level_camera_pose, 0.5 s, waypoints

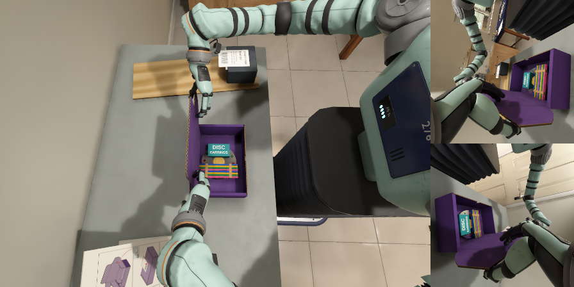R -53 541 309, -39 87 -30, 41 -13 -90, 58, tips 12 4 105, 18 75 106, 3 75 105. L -58 540 67, -37 87 32, -46 13 -88, 56, tips 13 -5 105, 18 -73 105, 4 -75 105. Base. Camera 1533, 0 94 33, 100 0 0
R487635327461587470541487410058t500500500i500500500m500500500 L486635267463587532454513412056t500500500i500500500m500500500 B500500500

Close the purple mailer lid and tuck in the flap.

R490635326468594486497484401000t503537492i499475497m501485497 L488635268468594515500516401004t502468494i499522497m500512498
